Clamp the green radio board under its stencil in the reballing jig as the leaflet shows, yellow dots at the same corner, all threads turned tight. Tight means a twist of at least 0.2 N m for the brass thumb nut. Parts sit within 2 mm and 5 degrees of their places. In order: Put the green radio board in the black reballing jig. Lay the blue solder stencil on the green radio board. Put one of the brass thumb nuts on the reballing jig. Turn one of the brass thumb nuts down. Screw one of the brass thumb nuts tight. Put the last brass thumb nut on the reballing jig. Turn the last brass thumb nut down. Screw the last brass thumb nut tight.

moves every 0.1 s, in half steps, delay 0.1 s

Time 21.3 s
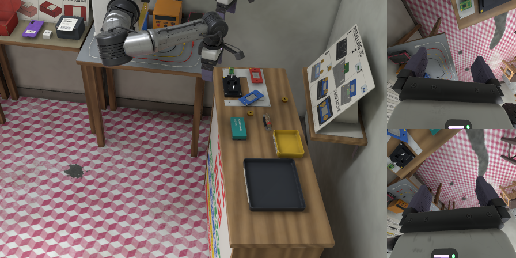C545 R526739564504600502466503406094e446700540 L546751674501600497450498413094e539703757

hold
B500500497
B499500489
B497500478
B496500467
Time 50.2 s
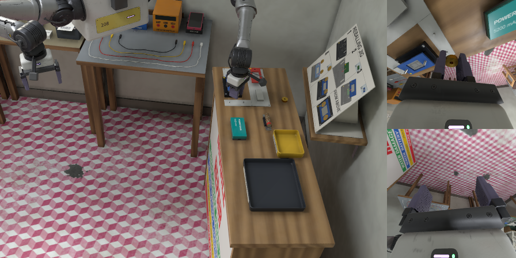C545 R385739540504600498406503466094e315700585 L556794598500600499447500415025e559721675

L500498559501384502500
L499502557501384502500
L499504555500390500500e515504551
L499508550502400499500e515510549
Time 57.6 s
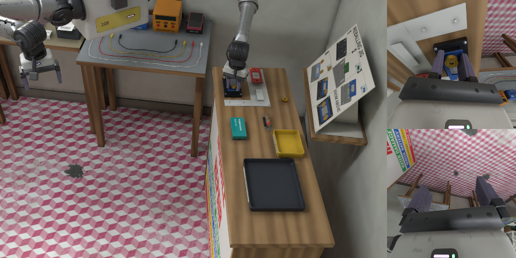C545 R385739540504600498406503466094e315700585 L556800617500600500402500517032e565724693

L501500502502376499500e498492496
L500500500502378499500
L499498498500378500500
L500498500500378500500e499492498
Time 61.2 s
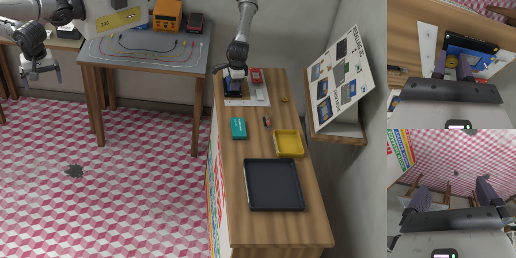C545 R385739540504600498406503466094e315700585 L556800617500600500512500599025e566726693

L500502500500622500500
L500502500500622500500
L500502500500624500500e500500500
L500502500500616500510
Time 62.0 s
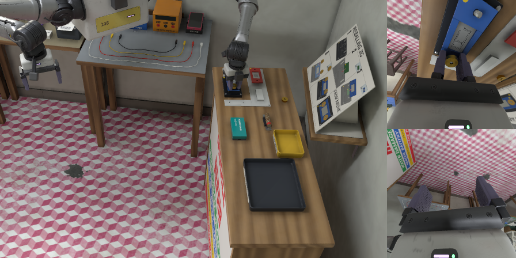C545 R385739540504600498406503466094e315700585 L556801617500600500597500524034e566727693

hold
hold
hold
L500498500500450500500
L500498500500402500500
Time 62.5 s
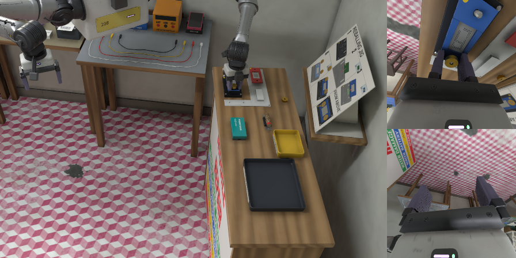C545 R385739540504600498406503466094e315700585 L556801617500600500596500526032e566727693

L500500500500380500500e499494498
L500500500500378500500
L500500500500376500500
L500500500500376500500e499496498
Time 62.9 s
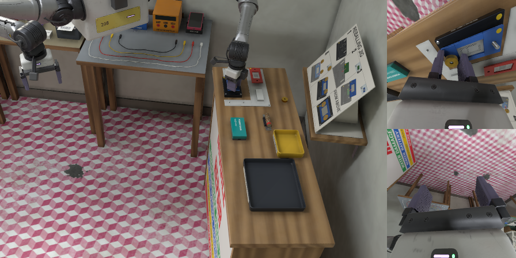C545 R385739540504600498406503466094e315700585 L556800617500600500534500594032e566726693

L500502500500378500500
L500500500500378500500
L500500500500378500500e499494498
L500500500500378500500
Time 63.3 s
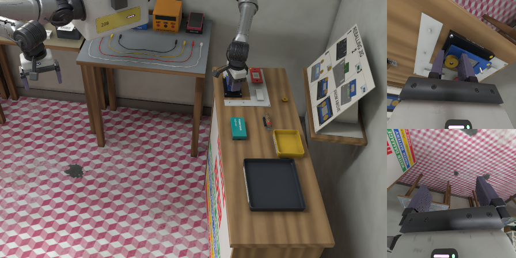C545 R385739540504600498406503466094e315700585 L556800617500600500460500592032e566726693

L499498498500376500500
L500500500500376500500e499494498
L501500502499376498500
L500500500499378498500
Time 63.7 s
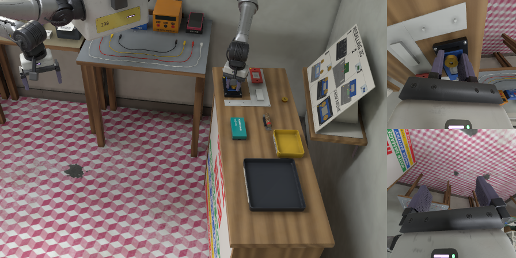C545 R385739540504600498406503466094e315700585 L556800617500600500401500517032e565724693

L500500500500378500500
L500500500500378500500e498490496
L500500500500378500500
L500500500500378500500
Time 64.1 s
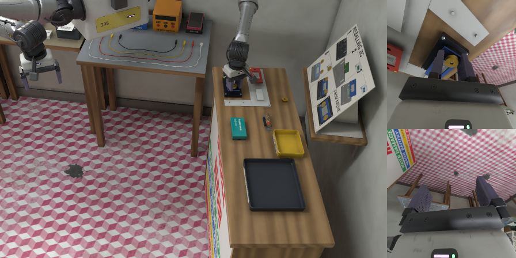C545 R385739540504600498406503466094e315700585 L556800617500600500423500436032e565723692

L500500500500376500500
L500500500500376500500e498492496
L500500500500376500500
L500500500500378500500
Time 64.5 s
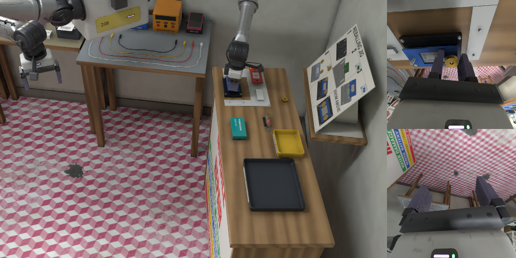C545 R385739540504600498406503466094e315700585 L556800617500600500489500401032e565723692

L500500500500378500500e498492496
L500500500500386500481
L499498498500426500500
L500500500500470500500
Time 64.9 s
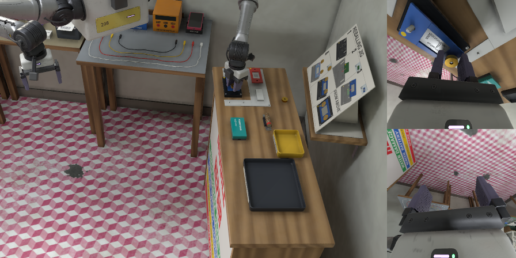C545 R385739540504600498406503466094e315700585 L556800617500600500568500426029e565721691

L500500500500494500500
hold
hold
L500500500500508500500
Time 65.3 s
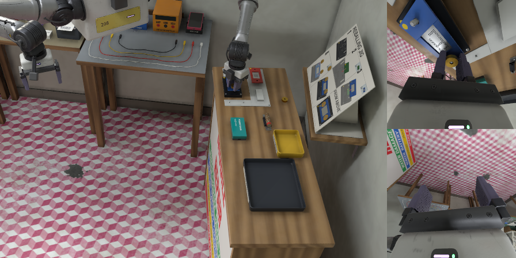C545 R385739540504600498406503466094e315700585 L556800617500600500570500428025e565721691

L500500500500550500500
L500500500500594500500
L500500500500618500500e501504502
L500500500500622500500
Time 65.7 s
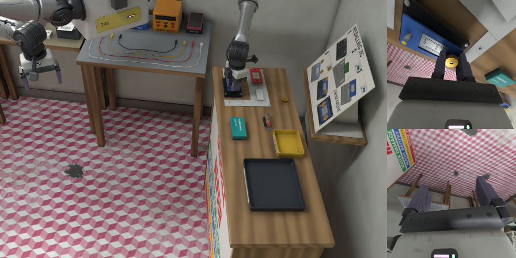C545 R385739540504600498406503466094e315700585 L556800617500600500533500406025e565722692

L500500500500622500500
L500500500500622500500e501506502
L500500500500622500500
L500500500500624500500
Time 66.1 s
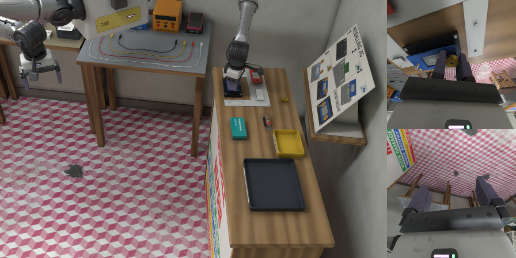C545 R385739540504600498406503466094e315700585 L556800617500600500449500414025e565723692

L500500500500624500500e500500500
L500500500500624500500
L500500500500624500500
L500500500500622500500
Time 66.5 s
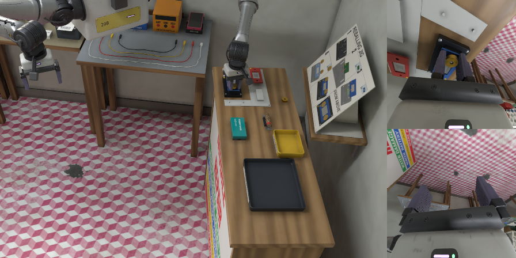C545 R385739540504600498406503466094e315700585 L556800617500600500400500495025e565724693

L500500500500622500500e501506502
L500500500500622500500
L500502500500624500500e500500500
L500502500500624500500
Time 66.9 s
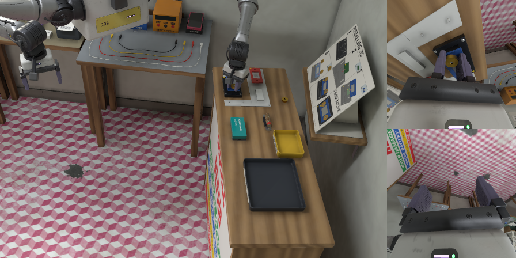C545 R385739540504600498406503466094e315700585 L556800617500600500432500573025e566725693

L500502500500622500500
L500502500500622500500
L500502500500624500500e500502500
L500502500500624500500
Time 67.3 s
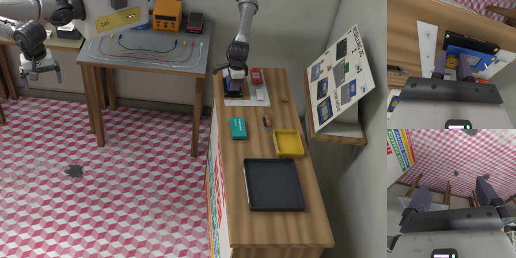C545 R385739540504600498406503466094e315700585 L556801617500600500512500599025e566726693

L500502500500624500500
L500502500500622500500e500502500
L500502500500622500500
L500502500500616500510
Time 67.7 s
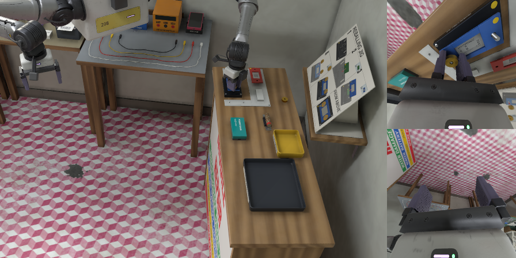C545 R385739540504600498406503466094e315700585 L556801617500600500577500564025e566727693

L500502500500576500507
L500502500500530500500
hold
L500498500500492500500
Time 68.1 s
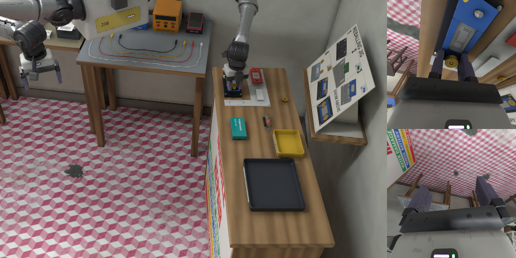C545 R385739540504600498406503466094e315700585 L556801617500600500597500524032e566727693

L500498500500450500500
L500500500500406500500e499492498
L500500500500382500500
L500498500500378500500
